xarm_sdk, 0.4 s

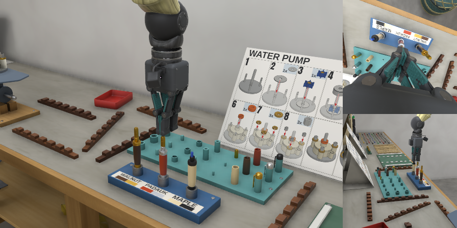R 718 -252 167, 0 0 -100, -17 98 0, 0. Base. Camera 185 -852 509, 63 69 -37, 74 -67 0
arm.set_servo_cartesian([717.9, -252.1, 167.2, -180.0, -0.1, -169.9])
arm.set_gripper_position(0)
base.move(0.0, 0.0, 0.0)

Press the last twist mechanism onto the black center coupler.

arm.set_servo_cartesian([747.6, -254.0, 173.5, -180.0, -0.1, -169.9])
arm.set_gripper_position(213)
